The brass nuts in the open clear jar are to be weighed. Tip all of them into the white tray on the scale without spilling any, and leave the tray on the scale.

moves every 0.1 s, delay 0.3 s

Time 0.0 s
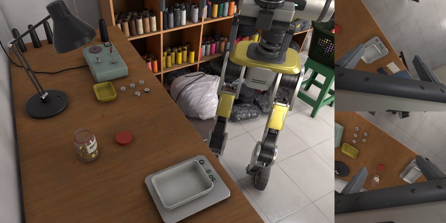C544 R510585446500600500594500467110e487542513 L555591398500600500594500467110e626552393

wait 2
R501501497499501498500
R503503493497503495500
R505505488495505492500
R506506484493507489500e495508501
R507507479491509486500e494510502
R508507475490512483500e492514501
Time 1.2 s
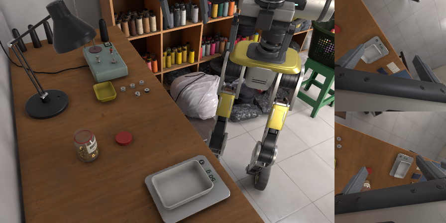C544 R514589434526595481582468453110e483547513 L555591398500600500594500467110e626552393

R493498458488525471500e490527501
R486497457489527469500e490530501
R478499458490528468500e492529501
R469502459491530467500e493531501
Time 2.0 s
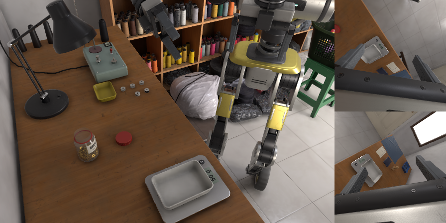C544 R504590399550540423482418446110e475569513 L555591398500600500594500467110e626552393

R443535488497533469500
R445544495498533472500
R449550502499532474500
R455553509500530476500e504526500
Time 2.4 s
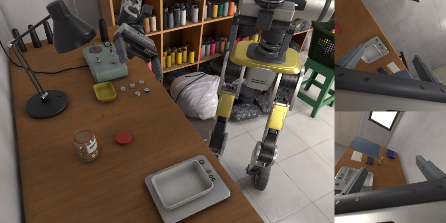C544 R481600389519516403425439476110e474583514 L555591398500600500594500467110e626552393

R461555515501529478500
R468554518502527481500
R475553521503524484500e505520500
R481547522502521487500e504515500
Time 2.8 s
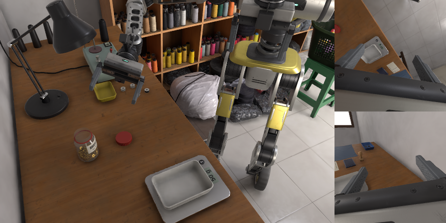C544 R460621390478515404405473517110e475596514 L555591398500600500594500467110e626552393

R486542522502518489500
R490535519503515491500
R494528516503512493500
R496520512502509495500
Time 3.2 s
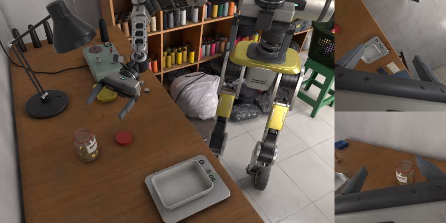C544 R450644399451526417413493549110e477605514 L555591398500600500594500467110e626552393

R498513508501506497500
R499506504
hold
hold
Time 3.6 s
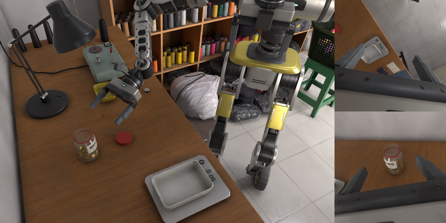C544 R447655406441534427422500562110e479610514 L555591398500600500594500467110e626552393

hold
hold
R495508493
R489516485
R483522479
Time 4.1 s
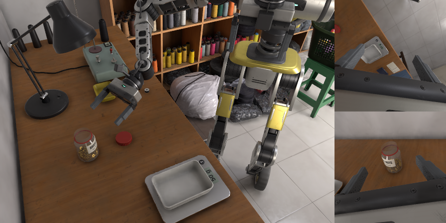C544 R447656406440534427423500563110e480611514 L555591398500600500594500467110e626552393

R479524475
R478524472
R478521472
R480516476500501500500
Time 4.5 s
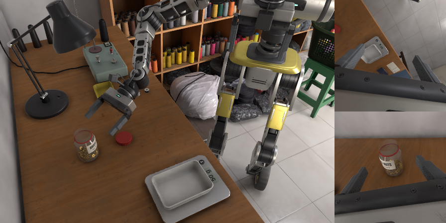C544 R441663399440534427423500563110e482619509 L555591398500600500594500467110e626552393

R484512481
R489508486
R493504491
R497502496
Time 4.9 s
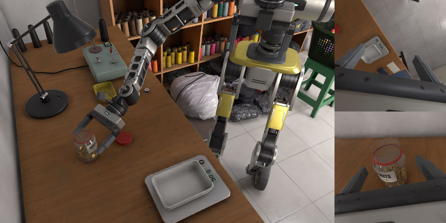C544 R432671388440534428423500564110e486628494 L555591398500600500594500467110e626552393

hold
hold
hold
hold
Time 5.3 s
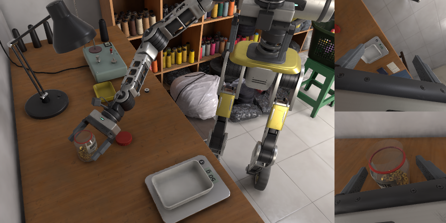C544 R430673385440534428423500564110e488630488 L555591398500600500594500467110e626552393

hold
R499500501
hold
R499500500
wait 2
R500500500500500500460
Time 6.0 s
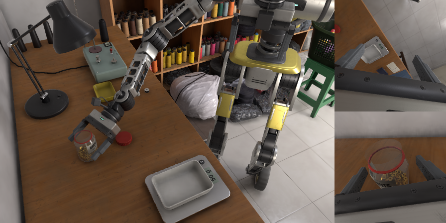C544 R429673385440534428423500564110e488630488 L555591398500600500594500467110e626552393

R500500500500500500460
R500500500500500500471
hold
hold
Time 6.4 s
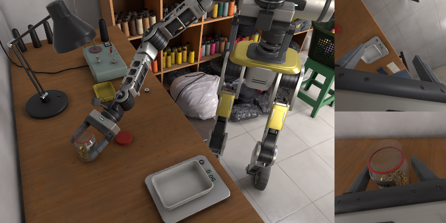C544 R429673385440534428423500564089e488630488 L555591398500600500594500467110e626552393

hold
R500499500500500500492
R501493500
R503486499
R508475495499500499500
R516470491499501497500
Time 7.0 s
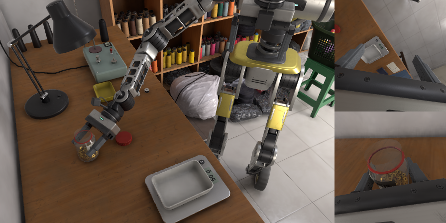C544 R429673385440534428423500564067e488630488 L555591398500600500594500467110e626552393

R524471487498504492500
R530478485498506487500
R532484485497507484500
R530488486497507484500
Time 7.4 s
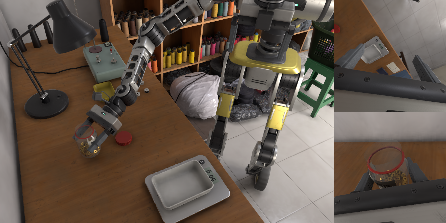C544 R433664383440535428424502565067e484625489 L555591398500600500594500467110e626552393

R531491485497507484500
R532492484496508483500
R535494483496508483500
R536495483497508483500
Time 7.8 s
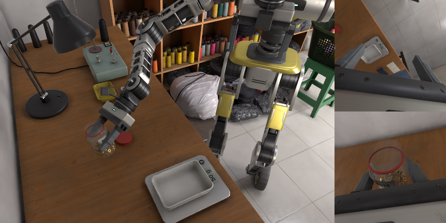C544 R445658378441545432432518571067e483623485 L555591398500600500594500467110e626552393

R538495482497508483500
R538496481497508484500
R539498481497507484500
R539499481497507483500
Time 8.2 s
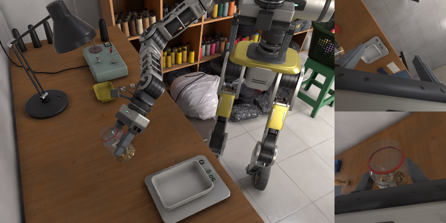C544 R461655370447558437450539578067e487626476 L555591398500600500594500467110e626552393

R540500481497507483500
R541501480496508483500
R541502481496508483500
R541502481497507484500
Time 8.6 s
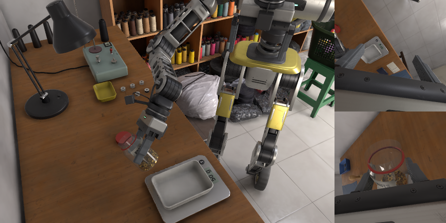C544 R478654362456568441471552581067e495630465 L555591398500600500594500467110e626552393

R540503482497507483500
R540504481497508483500
R538505482497508483500
R537505483497507483500
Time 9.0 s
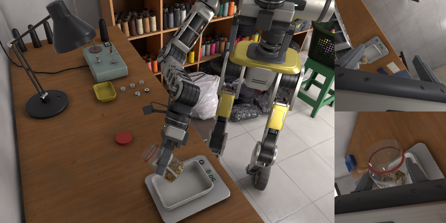C544 R494655354466574442492560580067e505632454 L555591397500600500594500467110e626552393

R535505484497507483500
R533506484497507484500
R528506487497507486500
R521505491497505489500
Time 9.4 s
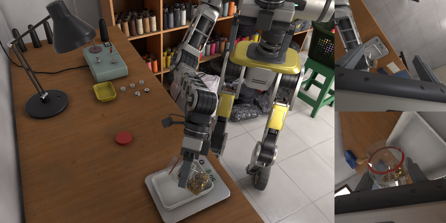C544 R511658346478579442518561577067e515632446 L555591397500600500594500467110e626552393

R511502496499503494500
hold
R499498500499500499500
hold
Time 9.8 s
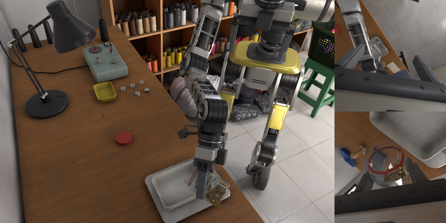C544 R525661339491580440541558571067e524632442 L555591397500600500594500467110e626552393

hold
hold
hold
R500499500500500500500
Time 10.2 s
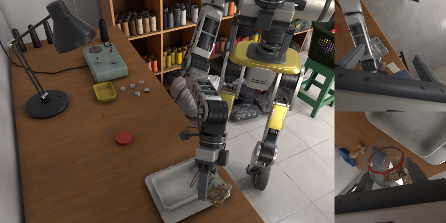C544 R526661339492580440542557570067e524632442 L555591398500600500594500467110e626552393

R501499500
hold
hold
hold
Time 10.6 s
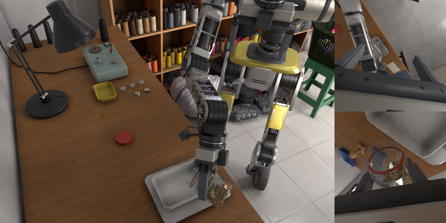C544 R526661339492580440542557570066e524632442 L555591398500600500594500467110e626552393

hold
R499498501497500495500
R498498501494500491500e499509510
R497498502491500487500
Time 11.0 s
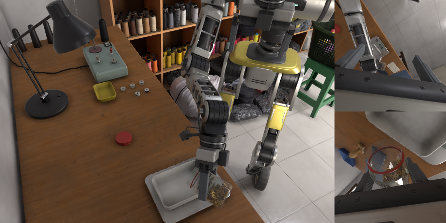C544 R526661339492580440542557570067e524632442 L555591397500600500594500467110e626552393

R498497502489500485500
R496498502489500485500
R496498503490500485500
R497497503491500486500
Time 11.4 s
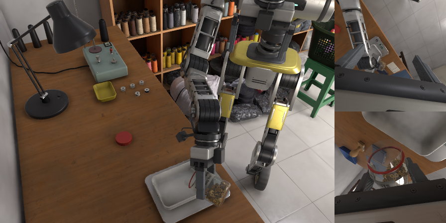C544 R525661339499577436547557567067e523636446 L555591398500600500594500467110e626552393

R497497503491500488500
R496497502492501490500
R497497502494500491500
R499496502495500492500
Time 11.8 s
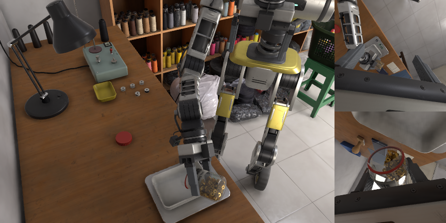C544 R524660340517562423562554557067e522640453 L555591397500600500594500467110e626552393

R500497503495500492500
R500496504494500492500
R499495504494500492500
R499496504495500492500
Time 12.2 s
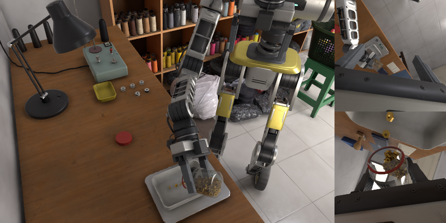C544 R523659341525551418569550552067e521643456 L555591397500600500594500467110e626552393

R500496503495500492500
R500497503495500492500
R500497504495500492500
R500496504494500493500
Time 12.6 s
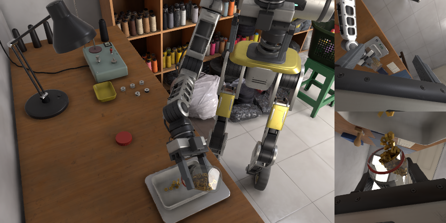C544 R522657343531540414575545548067e522645460 L555591398500600500594500467110e626552393

R499496504494500493500
R499496504495500492500
R499496504495500492500
R500497504495500492500
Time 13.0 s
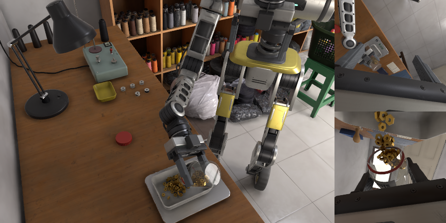C544 R522656344535529411580540544067e523647462 L555591398500600500594500467110e626552393

R498496505495500492500
R498494506494500491500
R497492506493500491500
R495490505493500490500
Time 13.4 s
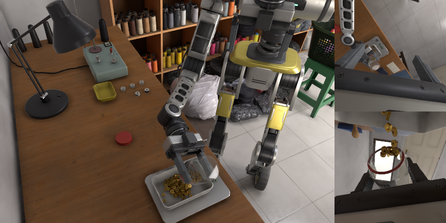C544 R522654346537519409584534541067e525648464 L555591398500600500594500467110e626552393

R493489505493500489500
R493488505492500489500
R493488505492500490500
R495493503495500493500
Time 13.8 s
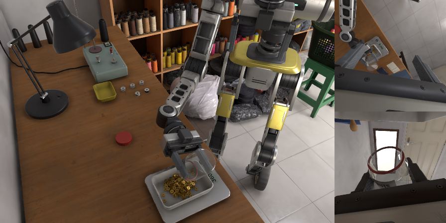C544 R521651348539505408588527539066e528650465 L555591398500600500594500467110e626552393

R499498501
hold
hold
R496500502501499505500
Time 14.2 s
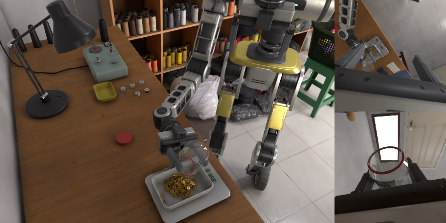C544 R517646350538488408592516536066e530650464 L555591398500600500594500467110e626552393

R491500504502499510500
R487499505503499514500
R485500506503499517500
R482500508503499519500
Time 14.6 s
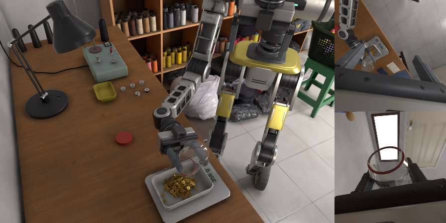C544 R517646350539489408591518537066e529650465 L555591398500600500594500467110e626552393

R481500508503499519500
R480500508503499518500
R479501508503499518500
R479502509503499519500
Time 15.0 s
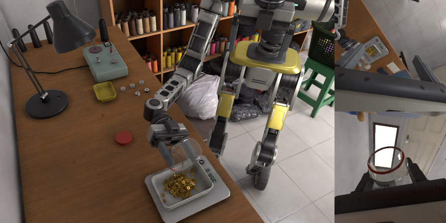C544 R510646353541503409584538539066e521648467 L555591398500600500594500467110e626552393

R478502509503499519500
R477501509503499518500
R477502510504499518500
R477502510504499518500
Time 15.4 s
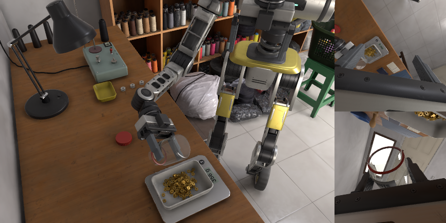C544 R501647357539519410569558542066e512645470 L555591398500600500594500467110e626552393

R476502510503498518500
R475503509503498518500
R475503510503499518500
R475503510503500518500
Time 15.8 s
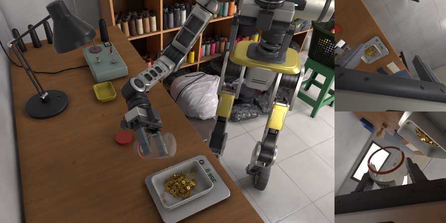C544 R491647361533534412550573547066e504642473 L555591398500600500594500467110e626552393

R475504510503499519500
R475504510503499519500
R475504510503499518500
R475504510503499518500
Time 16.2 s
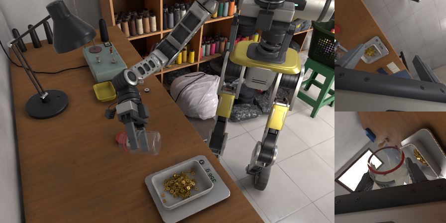C544 R480649366524546414528581551066e498638476 L555591398500600500594500467110e626552393

R475505509503499518500
R476505509503499518500
R476505509503499518500
R476505509503499519500
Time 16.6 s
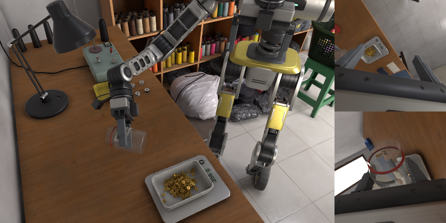C544 R469650370511555417503583555066e493634479 L555591398500600500594500467110e626552393

R477507509503499519500e497498506
R477506509503499518500e498499506
R478507509503499518500
R479507508503499518500
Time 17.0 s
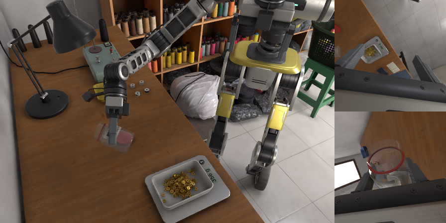C544 R458653374496560420479578559066e490632483 L555591398500600500594500467110e626552393

R479507508503499518500
R480507508503499519500
R481508507503499519500
R483508506503499518500
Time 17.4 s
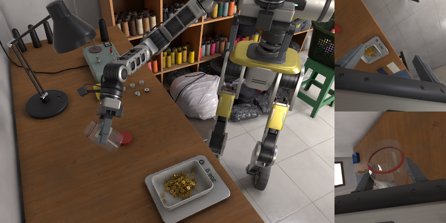C544 R449656378481560422458567562066e489631485 L555591398500600500594500467110e626552393

R484509506503500518500
R485510506503500518500
R486510506503499518500
R487510505503499518500e508509500
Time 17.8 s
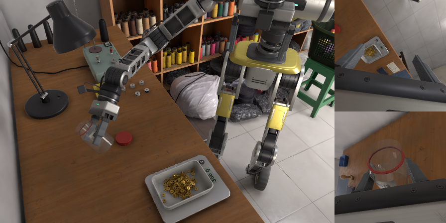C544 R440659381466556425440549563066e489631488 L555591398500600500594500467110e626552393

R488511504503499518500e511512498
R490511503503499519500e513513497
R491511503503499518500e515514495
R493512503502499515500
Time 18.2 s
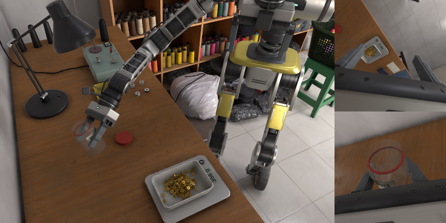C544 R435663383454549426430530564066e491633489 L555591398500600500594500467110e626552393

R495513502502499512500
R498512501501500507500
R499510500
R500506500
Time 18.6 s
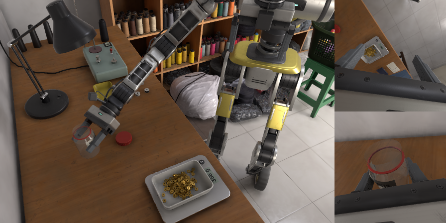C544 R430668384443538427423508564066e497639487 L555591398500600500594500467110e626552393

hold
hold
R500500500500500500540
R500500500500500500540
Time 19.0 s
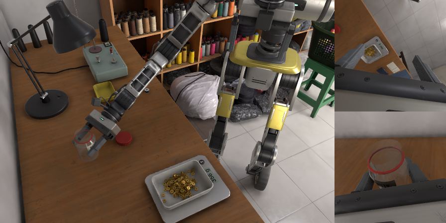C544 R429673385440534428423500564066e500641485 L555591398500600500594500467110e626552393

R500500500500500500530
hold
hold
hold
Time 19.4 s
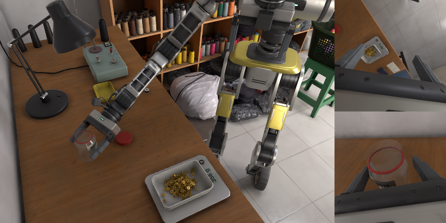C544 R429673385440534428423500564096e500641485 L555591398500600500594500467110e626552393

R502499503
R505496507
R511491515
R519485523
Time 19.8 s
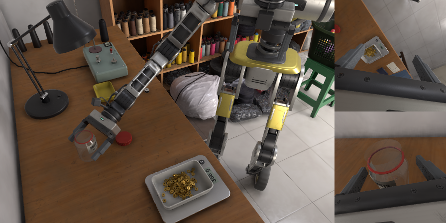C544 R430673385440534428423500564110e500641485 L555591398500600500594500467110e626552393

R523479528
R523476528
R521473526e504497534
R520470524e503495531
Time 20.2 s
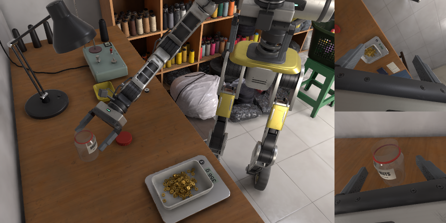C544 R436668393440534428423500564110e501643494 L555591398500600500594500467110e626552393

R517471521e500493526
R513475516e499493520
R508483509e499495512
R504492504e499497505
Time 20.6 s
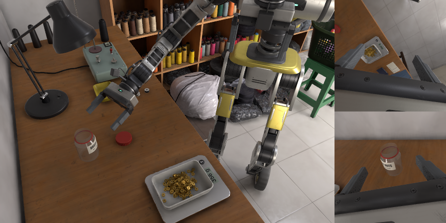C544 R444657403440534428423500564110e503642510 L555591398500600500594500467110e626552393

Re500499501
hold
hold
hold
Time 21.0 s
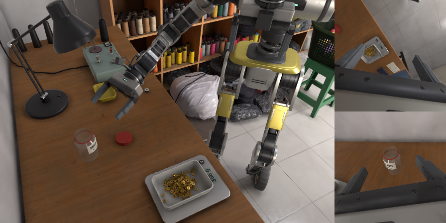C544 R448650408440534428423500564110e502639516 L555591398500600500594500467110e626552393

hold
hold
hold
hold
